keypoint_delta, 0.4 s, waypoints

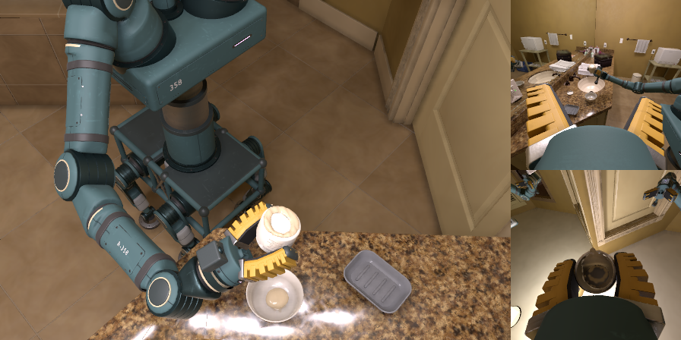R 41 596 302, 79 -55 27, -32 0 95, 49. L 308 420 738, -55 7 -83, -83 11 55, 87. Camera 890, 1 82 57, 100 -2 0

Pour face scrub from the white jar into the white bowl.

R499397503498500508504500490 L500500501496501503503500498
